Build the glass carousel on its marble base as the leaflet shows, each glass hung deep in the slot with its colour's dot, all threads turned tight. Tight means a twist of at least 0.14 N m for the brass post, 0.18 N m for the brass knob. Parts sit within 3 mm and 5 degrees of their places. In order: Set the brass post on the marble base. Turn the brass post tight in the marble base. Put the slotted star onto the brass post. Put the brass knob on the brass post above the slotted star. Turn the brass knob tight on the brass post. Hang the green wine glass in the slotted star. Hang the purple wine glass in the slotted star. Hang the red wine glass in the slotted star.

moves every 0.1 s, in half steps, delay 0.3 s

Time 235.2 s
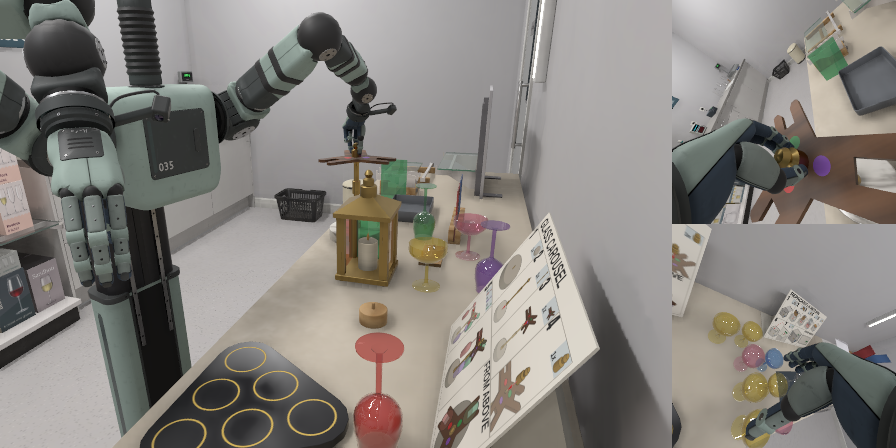C520 R450543349500600500547500412081t513490603i518589604m503590605r489590602e374483377 L513561581499600500530500405021t517478604i519444605m504446605r492464547e492487496

Lt492474490
hold
hold
L497496503500496500500t493478492i499512496m500509496
L497494503500490500500t496491498i500505499m500504499
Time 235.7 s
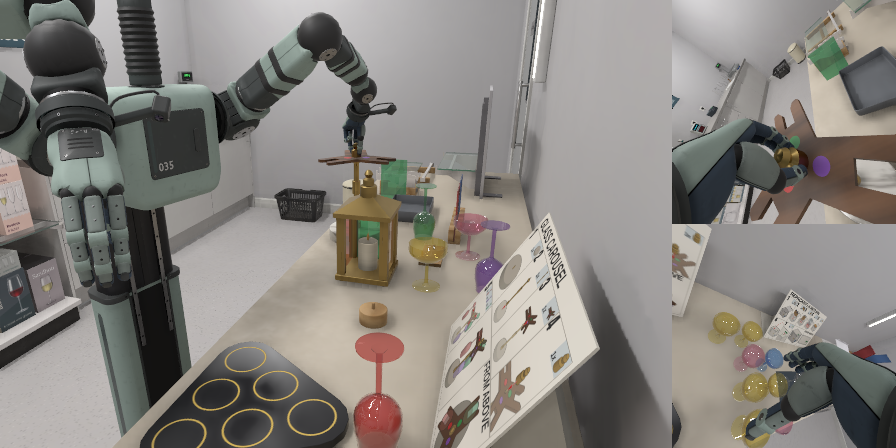C520 R450543349500600500547500412081t513490603i518589604m503590605r489590602e374483377 L513561581499600500530500405021t517478604i519444605m505445605r492464547e492487496

L497494503500486500500t501500500i500499500m500499500
L499494503500486500500t501500500m500500499
L498496501500490500500m500500499
Lt500499500i500499500m500500499
Lt500500499i500498500m500498500
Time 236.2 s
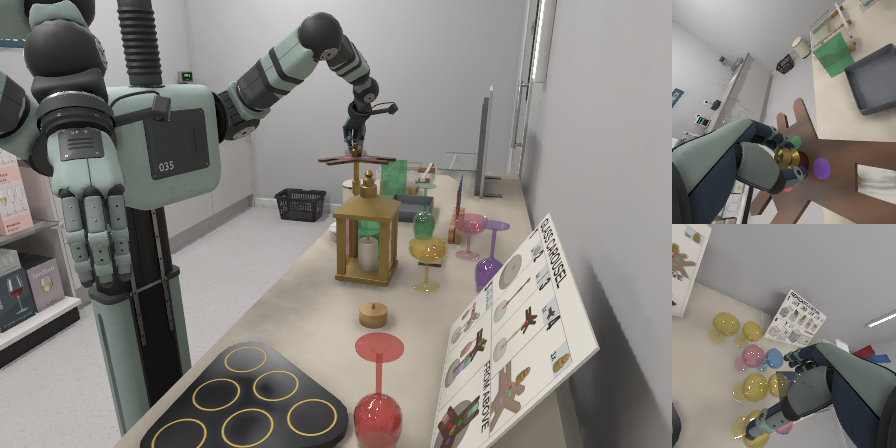C520 R450543349500600500547500412081t513490603i518589604m503590605r489590602e374483377 L513561581499600499537500407023t516480605i520444605m505444606r492464547e492487498

Lt499504499i500494500m500494500r500501501
Lt497506499i500493500m500491500r500501504
Lt496506500m500493500
Lt497502500m500497500r500501505
Lr500501505
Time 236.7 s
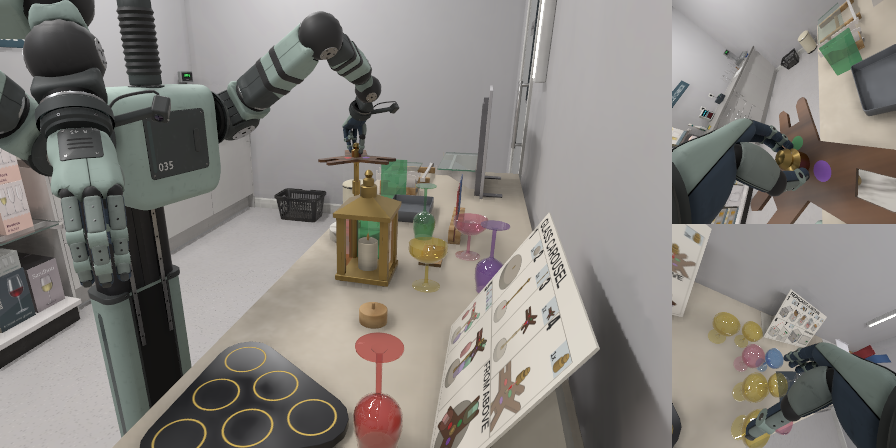C520 R450543349500600500547500412081t513490603i518589604m503590605r489590602e374483377 L513560581499600500541500409034t516484604i519438605m505438605r492465548e493487498

hold
hold
L499500503500494500500r500500501
L499500503500490500500
L499500503500492500500
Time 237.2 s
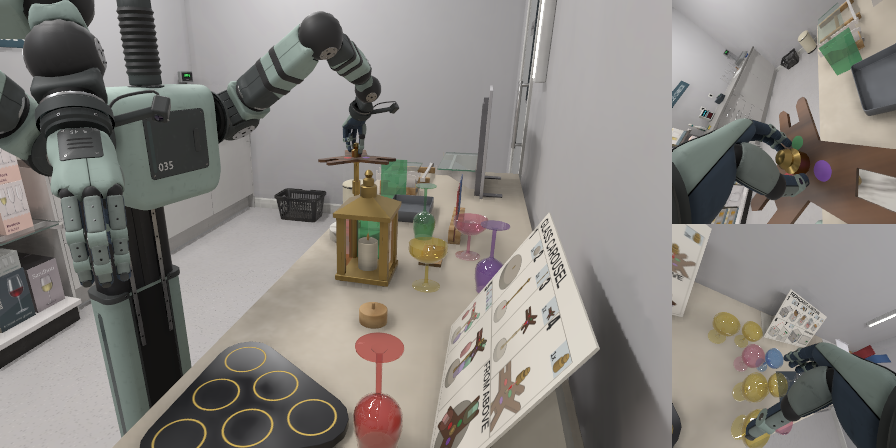C520 R450543349500600500547500412081t513490603i518589604m503590605r489590602e374483377 L513560581499600500541500409039t513487604i520435605m505435605r492466555e493487498

hold
hold
hold
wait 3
L498500501
hold
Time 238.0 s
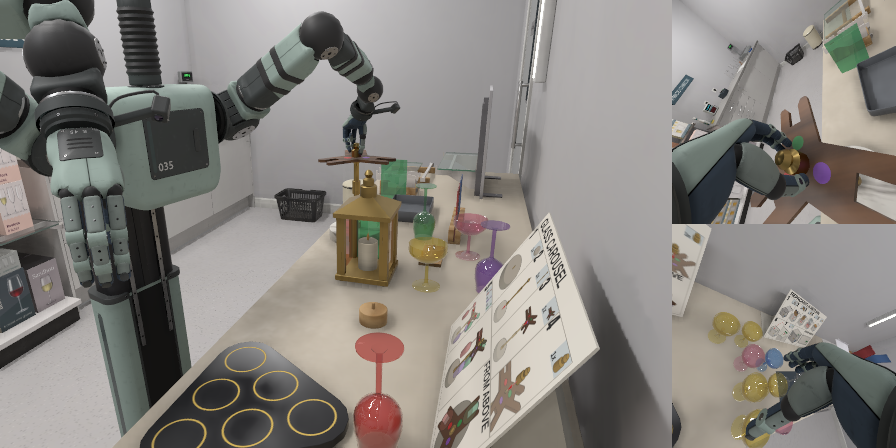C520 R450543349500600500547500412081t513490603i518589604m503590605r489590602e374483377 L513561581499600500546500411039t513487604i520435605m505435605r492466555e493487499

hold
L499500503499500498500t499499500i500502500m500501500
L499500503501500497500t500496500
Lt500487499i500506499m500506499r500500499
L498500501t500498500i500502500m500502500r500500501
Li500505500m500505500
Lt500504501i500506501m501506501r500500501
Li500510500m501509500
Lt500498500i500502500m500504500
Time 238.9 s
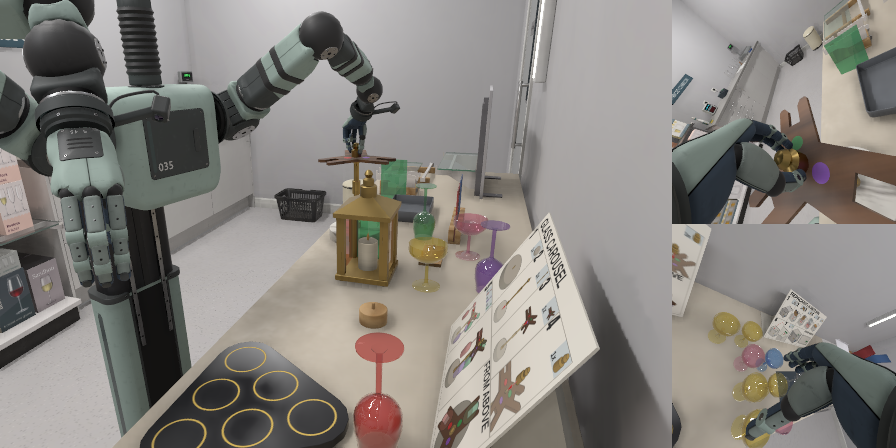C520 R450543349500600500547500412081t513490603i518589604m503590605r489590602e374483377 L514561581500600500546500411030t513481604i520439605m505439605r492466555e493487499

Lt501485497i500505498m499504498r500500498
Lt502475493i499508496m499507496
Lt502472491i498512496m500510495r500500497
Lt502475492i498512496m500511495
Lt502475491i498515495m500514494r500500498
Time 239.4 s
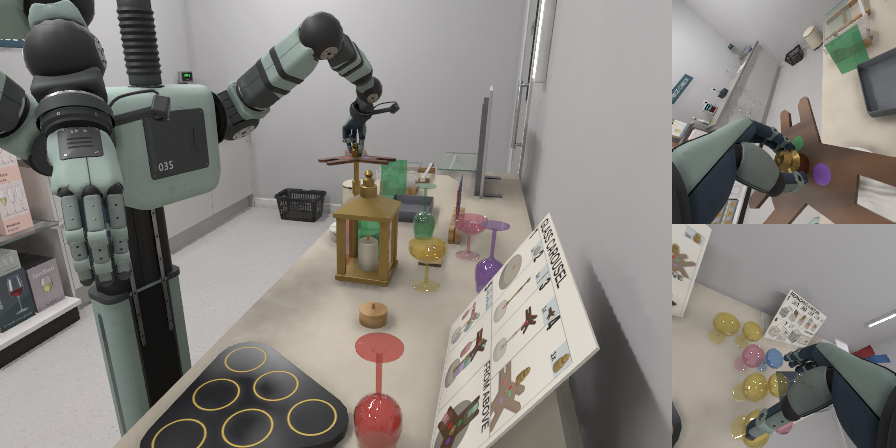C520 R450543349500600500547500412081t513490603i518589604m503590605r489590602e374483377 L513561581500600500546500411025t513482604i520445605m505444605r492466555e493487499

Lr500500498
Lr500500498
hold
Lt502474491i498513496m499513495r500500498
hold
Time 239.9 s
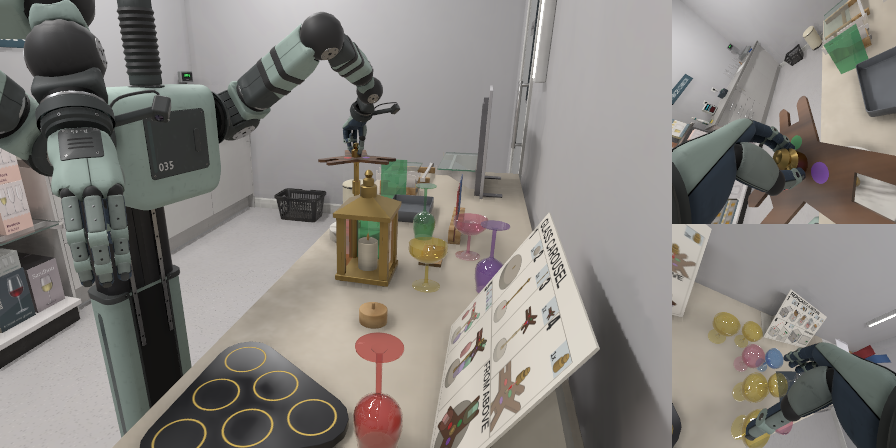C520 R450543349500600500547500412081t513490603i518589604m503590605r489590602e374483377 L514561581500600500546500411021t513479604i520446605m506445605r492466552e493487499

hold
L499494503r500499498
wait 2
L496494501499508498500
L496494501500518500500r499499499
L496494501500530500500
L498494501502538499500
L498494501502540499500
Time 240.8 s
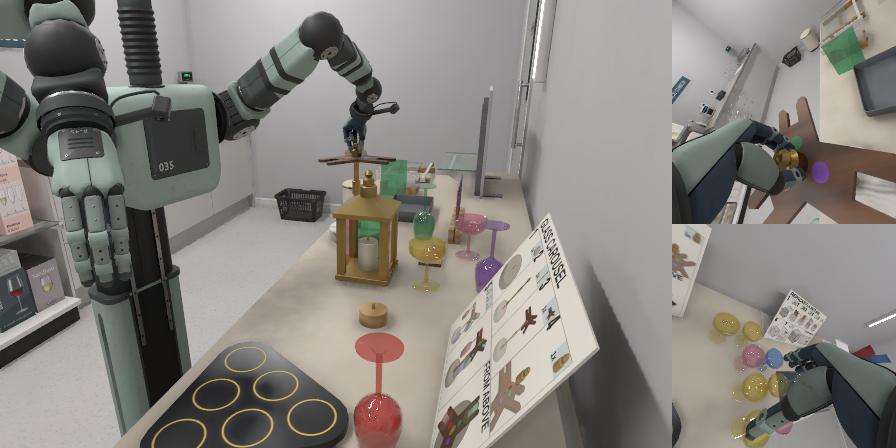C520 R450543349500600500547500412081t513490603i518589604m503590605r489590602e374483377 L514561581500600500540500408021t514480604i520446605m505445605r492465548e492487498

L499494503500538500500
L501494502500534500500t495474491i498514495m500511495e495500491
L501494502502528499500
L501494502502518499500t492474490m500510495
hold
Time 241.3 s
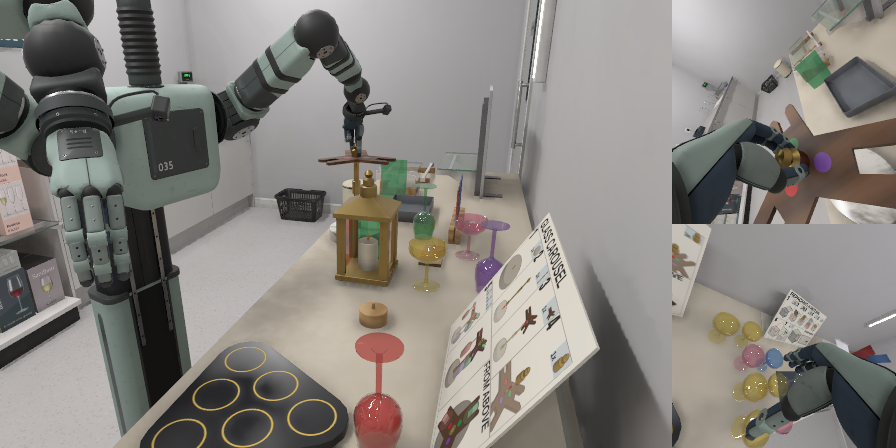C520 R450543349500600500547500412081t513490603i518589604m503590605r489590602e374483377 L513561581500600499511499401021t520479604i519445605m505447605r491464547e491486496

Lt491474490
hold
hold
hold
L498498501500500500500t491474490i500515495
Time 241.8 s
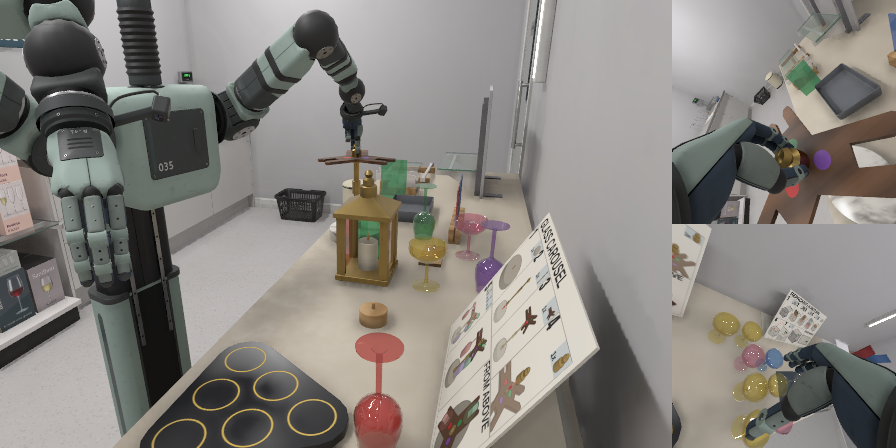C520 R450543349500600500547500412081t513490603i518589604m503590605r489590602e374483377 L513561581500600500501500400021t518479604i518445605m504447605r491464547e490486495

hold
hold
hold
hold
L499496503500496500500t495487496i499507498m500506497
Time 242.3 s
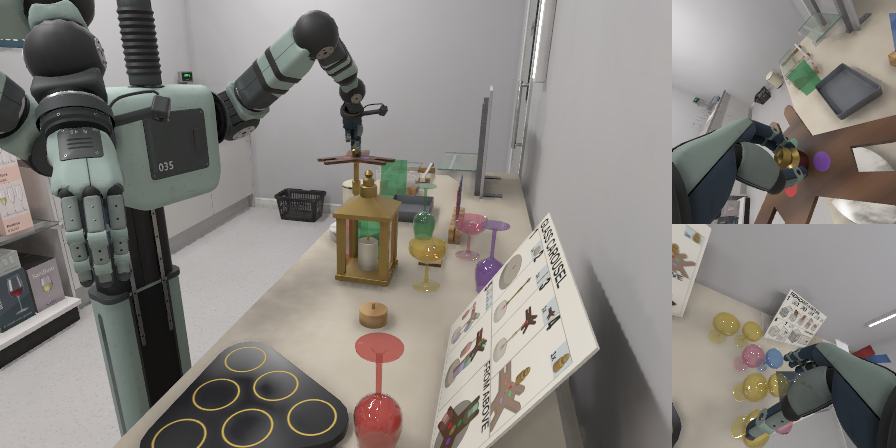C520 R450543349500600500547500412081t513490603i518589604m503590605r489590602e374483377 L513561581500600500501500400021t516479604i520445605m504446605r491464547e490487495

L501494502500490500500t501500500i499500500m500501500
L499494503499486498500t500501500i500499500m500499500
L499494503499486498500t500499500m501500500
L498496501500490500500t500498500m500500499
Lt500499500
L498500501t500502499i500496500m499497499
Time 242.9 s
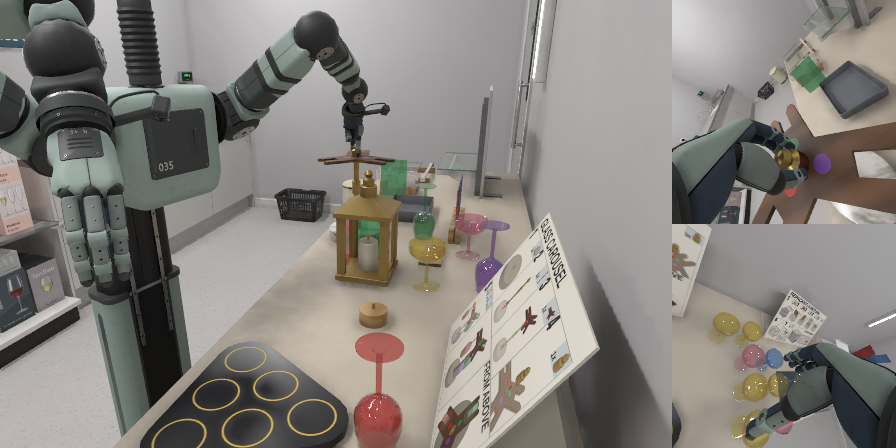C520 R450543349500600500547500412081t513490603i518589604m503590605r489590602e374483377 L514561581501600500508500400025t516482605i520444606m504445606r491464547e491487495

Lt499506499i499491499m500492499r500501503
Lt498507500i499491500m501489500r500501504
Lt498503500i499494500m501493500r501501504
Li500498500r501501505
Lm500501500r500501504
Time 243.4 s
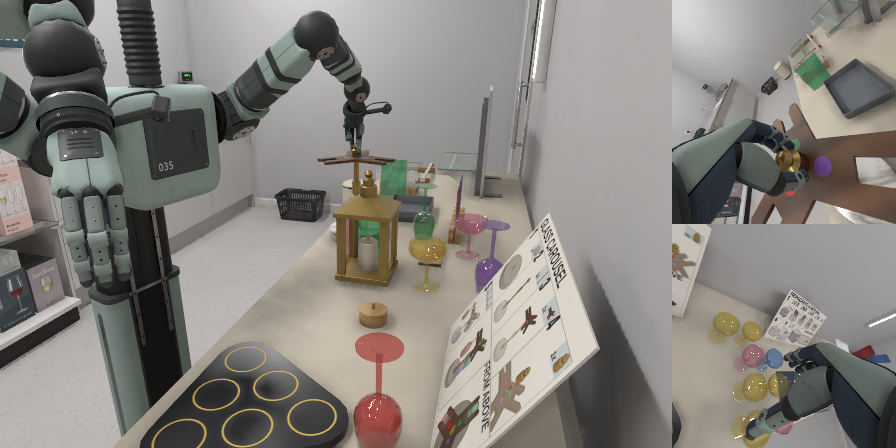C520 R450543349500600500547500412081t513490603i518589604m503590605r489590602e374483377 L514560581500600500513500401030t515484604i521440605m504441605r491464547e491487495

Lr500501504
Lr500500502
L498500501500494500500
L498500501500490500500
L498500501500492500500
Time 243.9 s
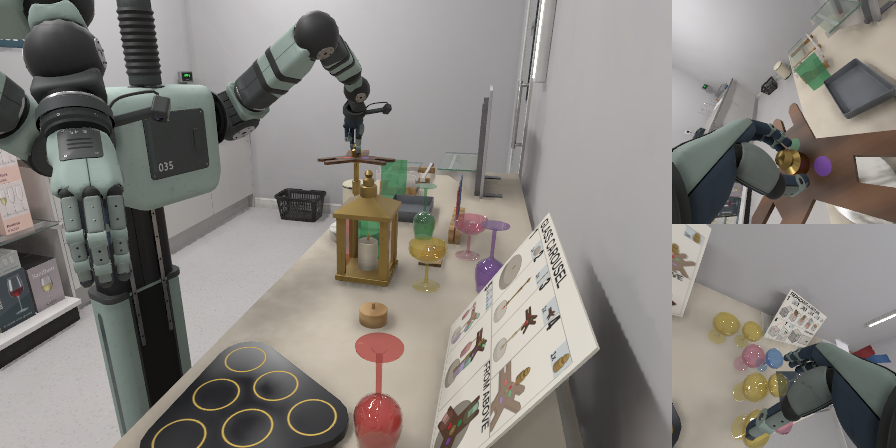C520 R450543349500600500547500412081t513490603i518589604m503590605r489590602e374483377 L514560581500600500513500401040t513487604i520435605m505435605r491466554e491487495

hold
hold
hold
hold
L498500501
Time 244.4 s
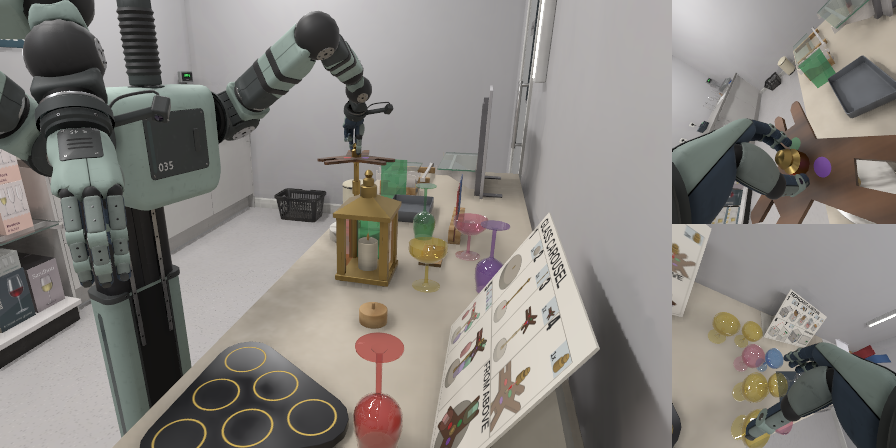C520 R450543349500600500547500412081t513490603i518589604m503590605r489590602e374483377 L514561581500600500518500402039t513487604i520435605m505435605r492466555e491487495

L498502501
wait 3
Lt500499500
L499500503498500501500t500492500i499503500m500503500r500500499
Lt499499500i500501500m500501500r500500501
Lt499497500i500504500m500504500r500500501
Lt500496500i500507500m501506500r500500501
Lt500491500i500510500m501509500
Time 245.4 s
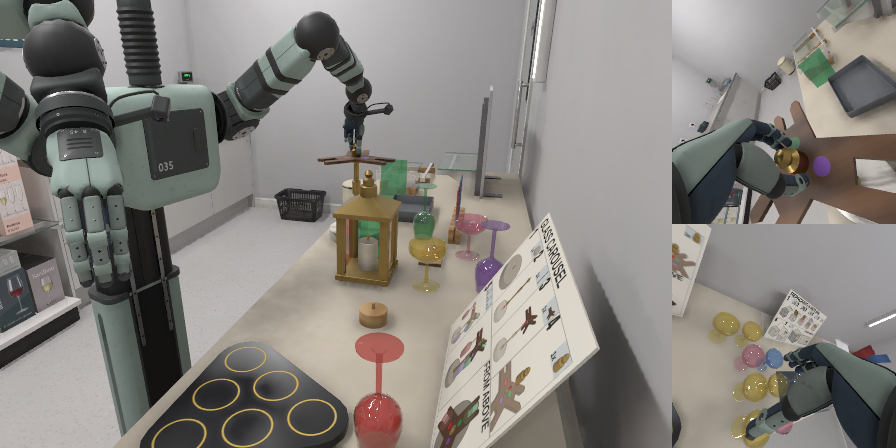C520 R450543349500600500547500412081t513490603i518589604m503590605r489590602e374483377 L514561581500600500518500402035t513484604i520436605m505436605r492466555e491487496

Lt500489500i500511500m500511500
Lt500497500i500501500m500501500r500500499
Lt501486496i499504498m499504497r500500498
Lt503475491i498509496m499509495r500500497
Lt503473490i498511496m499511495
